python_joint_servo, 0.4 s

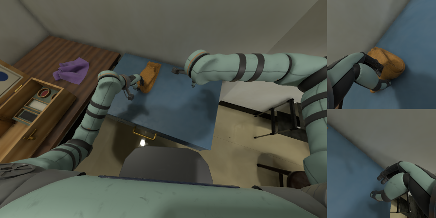R joints 83 48 -73 121 95 -130 161, 482 -115 882, 0 0 -100, 89 -46 0, 29, tips 13 19 105, 18 60 105, 3 60 105. L joints 23 24 -12 117 53 -89 30, 503 161 796, 13 -7 -99, -88 44 -15, 16, tips 13 -25 105, 18 -53 106, 3 -54 105. Torso joints 192. Base. Head 4 55. Camera 158 5 1288, 41 4 -91, 6 -100 -1
right.servo_j([1.452, 0.839, -1.277, 2.107, 1.653, -2.271, 2.811])
right.gripper.move(0.029)
right.move_thumb(0.013, 0.019, 0.105)
right.move_index(0.018, 0.060, 0.105)
right.move_middle(0.003, 0.060, 0.105)
left.servo_j([0.398, 0.423, -0.207, 2.050, 0.926, -1.555, 0.524])
left.gripper.move(0.016)
left.move_thumb(0.013, -0.025, 0.105)
left.move_index(0.018, -0.053, 0.106)
left.move_middle(0.003, -0.054, 0.105)
torso.move(0.192)
base.move(0.000, 0.000, 0.000)
head.move(0.066, 0.959)

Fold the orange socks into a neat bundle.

right.servo_j([1.453, 0.839, -1.277, 2.106, 1.654, -2.270, 2.809])
right.move_thumb(0.013, 0.018, 0.105)
left.servo_j([0.413, 0.417, -0.213, 2.025, 0.920, -1.549, 0.520])
left.gripper.move(0.000)
left.move_thumb(0.013, -0.032, 0.105)
left.move_index(0.018, -0.044, 0.105)
left.move_middle(0.003, -0.046, 0.105)
